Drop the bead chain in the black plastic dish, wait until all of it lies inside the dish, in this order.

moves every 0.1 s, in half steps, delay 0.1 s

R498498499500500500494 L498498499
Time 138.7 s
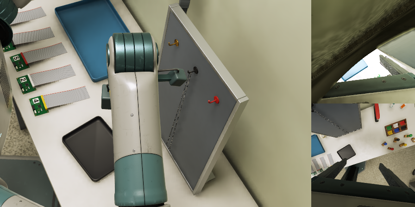C556 R504701359500600500500500400128e505673284 L541709474500600500500500400128e489679530

R504500506502498496500e499496502
R514500519503494488486e493482501
R527502535505488478500e488468504 L496498498
R537504548508484471489e481456503
R543504557507480466500e481452505
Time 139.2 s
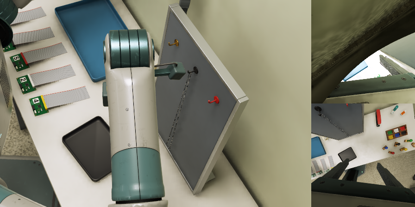C556 R509702364510599503506502400099e503668284 L541709474500600500500500400128e489679530

R549502559508480464490e482454508
R548502561508480464500e495474513
R548502561510480465489e508494518
R548502561510478465500
R548502561511478463489
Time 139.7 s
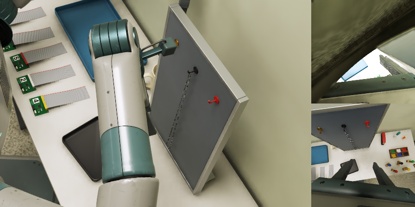C556 R520703377534593512522504403078e503662288 L541709474500600500500500400128e489679530

R547500563511478463500
R546500562511480463489
R546498562508480464500
R544500561508480464494
R542498556509482467500
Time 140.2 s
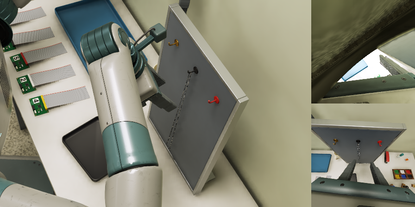C556 R531703392555580525539502408050e507666293 L541709474500600500500500400128e489679530

R535498547508484471500
R521498533506488481500
R508498516
R500498504
R498498499501500498500
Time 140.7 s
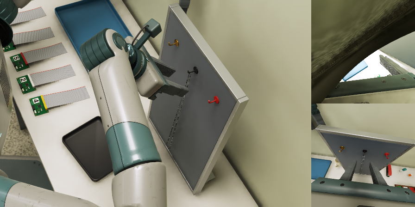C556 R536703399563571532546500411050e510669295 L541709474500600500500500400128e489679530

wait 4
R497498497
R496498494
hold
hold
hold
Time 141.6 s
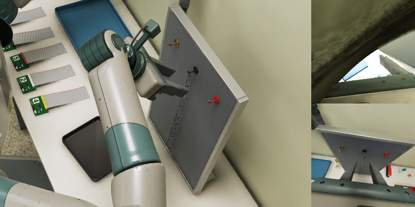C556 R535703398563571532546500411050e510669295 L541709474500600500500500400128e489679530

R498498499500500500496
R504504502
R511512505500500500496
R520522508
R528526512500500500496
R525526513
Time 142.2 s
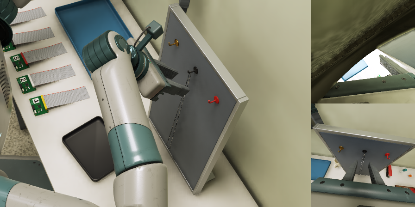C556 R538706400563571532546500411038e511672296 L541709474500600500500500400128e489679530

R521520511501500498496
R511512505
R504504502501500498496
hold
R496498498500500500496
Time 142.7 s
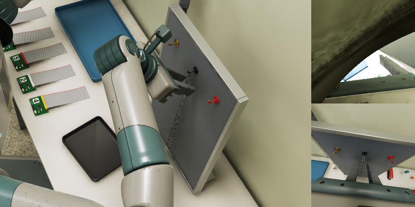C556 R542709402563571532546500411030e513675297 L541709474500600500500500400128e489679530

hold
R499498497500500500496
hold
R497498497500500500496
hold
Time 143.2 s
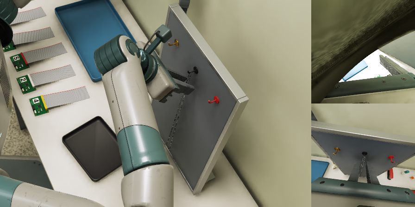C556 R542709402563571532546500411018e513675297 L541709475500600500500500400128e489679530

R496498498500500500496
hold
R498498499500500500496
Re497496497
R497498497500500500497
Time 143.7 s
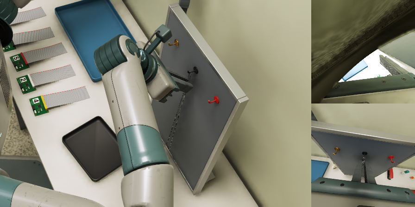C556 R542709402563571532546500411010e512674297 L541709475500600500500500400128e489679530

R497498497
R497498497502500501497
hold
hold
R498498499
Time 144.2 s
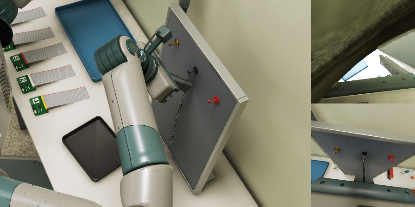C556 R542709401563571532546500411002e512674297 L541709474500600500500500400128e489679530

hold
R498498499501500498505
hold
R496498498500500500505
hold
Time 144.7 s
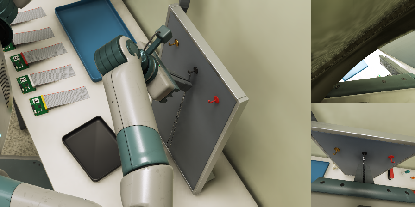C556 R542709402563571533546500411002e512674297 L541709474500600500500500400128e489679530

hold
hold
R497498497
R490492494
R481488488
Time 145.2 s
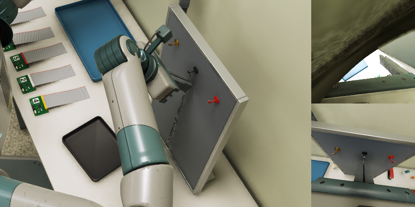C556 R542709402563571532546500411002e512674297 L541709475500600500500500400128e489679530

R472478484
R466472482
R472460484
R480452490
R489442495
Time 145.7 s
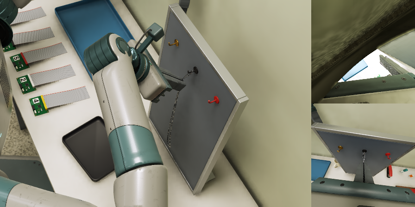C556 R537704399563571533546500411002e509669295 L541709474500600500500500400128e489679530

R493436497
R490434494
R482436490
R476446486
R474458485
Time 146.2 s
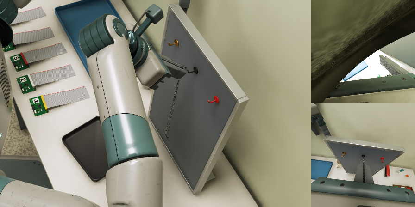C556 R534689397563571532546500411002e505661294 L541709475500600500500500400128e489679530

R481476488
R490488494
R494496498
hold
hold
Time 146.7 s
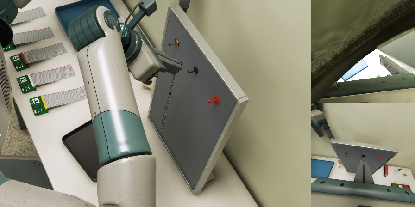C556 R532686396563571532546500411002e504659294 L541709474500600500500500400128e489679530

hold
hold
hold
hold
hold
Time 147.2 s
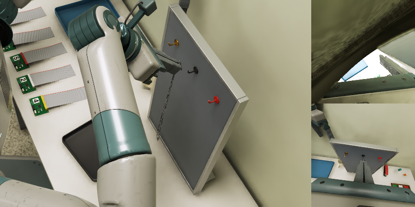C556 R531686396563571532546500411002e504659294 L541709474500600500500500400128e489679530

hold
hold
hold
hold
hold
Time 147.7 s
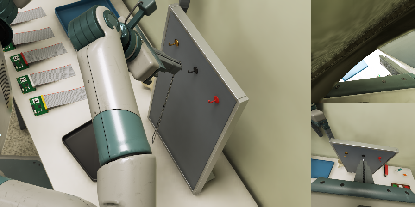C556 R531686396563571532546500411002e504659294 L541709474500600500500500400128e489679530

hold
hold
hold
hold
hold
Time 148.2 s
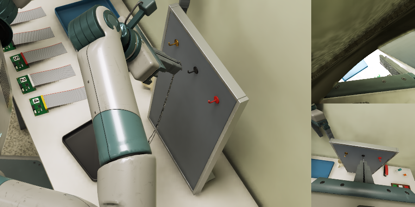C556 R531686396563571532546500411002e504659294 L541709474500600500500500400128e489679530

hold
hold
hold
hold
hold
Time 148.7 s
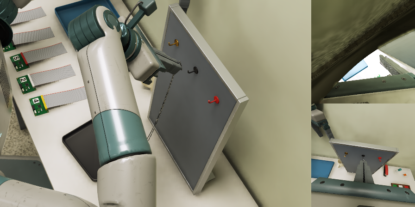C556 R531686396563571532546500411002e504659294 L541709474500600500500500400128e489679530

hold
hold
hold
hold
hold
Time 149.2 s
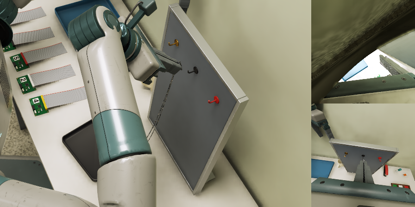C556 R532686396563571532546500411002e504659294 L541709474500600500500500400128e489679530

hold
hold
hold
hold
hold
